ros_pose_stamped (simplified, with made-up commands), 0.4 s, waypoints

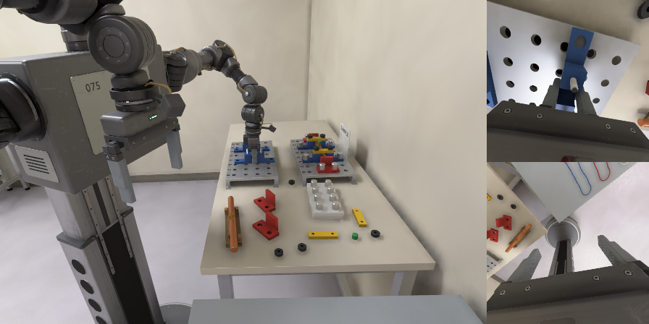R 353 -159 389, 0 0 -100, 0 -100 0, 110. L 214 570 74, 0 0 -100, 40 -92 0, 30. Camera 680 -471 611, -40 81 -43, 90 42 -6
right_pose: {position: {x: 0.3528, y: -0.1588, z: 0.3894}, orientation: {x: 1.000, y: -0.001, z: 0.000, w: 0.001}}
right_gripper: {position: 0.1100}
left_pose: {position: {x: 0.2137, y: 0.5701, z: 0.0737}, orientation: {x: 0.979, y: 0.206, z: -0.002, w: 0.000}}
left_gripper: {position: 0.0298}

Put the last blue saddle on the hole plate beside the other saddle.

right_pose: {position: {x: 0.3525, y: -0.1590, z: 0.3895}, orientation: {x: 1.000, y: 0.000, z: 0.000, w: 0.001}}
left_pose: {position: {x: 0.1934, y: 0.5822, z: 0.0622}, orientation: {x: 0.978, y: 0.207, z: -0.001, w: 0.000}}
left_gripper: {position: 0.0000}
